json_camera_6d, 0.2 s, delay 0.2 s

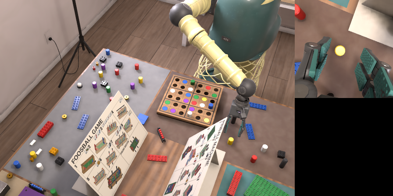R 414 153 1545, -12 86 50, -93 -27 24, 56. Base. Camera 1373, -1 -65 -76
{"arm": {"position": [0.414, 0.153, 1.545], "rotation": [-0.338, 0.439, -0.832, -0.934, -0.266, 0.239], "gripper": 0.056}, "base": [0.000, 0.000, 0.000]}

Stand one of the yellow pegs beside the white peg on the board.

{"arm": {"position": [0.419, 0.165, 1.553], "rotation": [-0.337, 0.435, -0.835, -0.934, -0.265, 0.239], "gripper": 0.056}, "base": [0.000, 0.000, 0.000]}
